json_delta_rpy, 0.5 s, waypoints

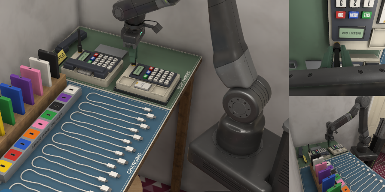R 524 31 64, 0 0 -100, -46 89 0, 17. Base. Camera -467 1027 1013, 53 -57 -63, -71 -70 3

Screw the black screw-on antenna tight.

{"arm": {"position": {"x": 2.7, "y": 0.5, "z": 18.0}, "rotation": {"roll": 0.0, "pitch": 0.1, "yaw": 1.8}, "grip": 0.45}, "base": {"forward": 0.1, "left": 0.0, "turn_left": 0.0}}
